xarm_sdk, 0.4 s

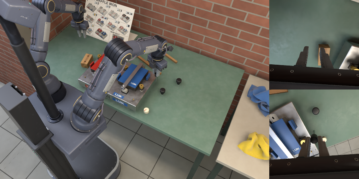R 509 -277 1052, 1 0 -100, -18 -98 0, 18. L 511 368 988, 0 0 -100, 35 -94 0, 28. Base. Camera -275 -794 2096, 46 40 -79, 64 -76 -1
right.set_servo_cartesian([509.3, -276.6, 1052.4, -180.0, -0.3, -10.1])
right.set_gripper_position(138)
left.set_servo_cartesian([511.3, 367.8, 988.1, 179.8, -0.2, 20.4])
left.set_gripper_position(215)
base.move(0.0, 0.0, 0.0)

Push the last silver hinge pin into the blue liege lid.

right.set_servo_cartesian([509.6, -279.1, 1051.7, -179.9, -0.3, -10.1])
right.set_gripper_position(1)
left.set_servo_cartesian([511.6, 365.5, 988.8, 180.0, -0.3, 20.4])
base.move(50.9, -95.3, 6.4)
